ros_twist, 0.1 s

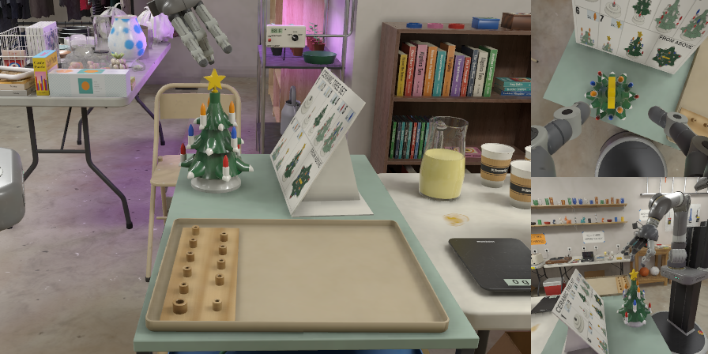R 585 170 339, 42 -5 -91, -3 -100 4, 72, tips 0 -49 176, 30 122 159, 0 47 178, -30 120 161. Base. Camera 193 -1164 555, 36 86 -36, 92 -38 2

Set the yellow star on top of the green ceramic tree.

twist: {linear: {x: -0.154, y: -0.055, z: 0.076}, angular: {x: 0.00, y: 0.00, z: 0.00}}
gripper: {position: 0.075}
thumb: {thumb_x: 0.000, thumb_y: 0.000, thumb_z: 0.000}
index: {index_x: 0.000, index_y: 0.000, index_z: 0.000}
middle: {middle_x: 0.000, middle_y: 0.000, middle_z: 0.000}
ring: {ring_x: 0.000, ring_y: 0.000, ring_z: 0.000}
cmd_vel: {linear: {x: 0.000, y: 0.000}, angular: {z: 0.00}}
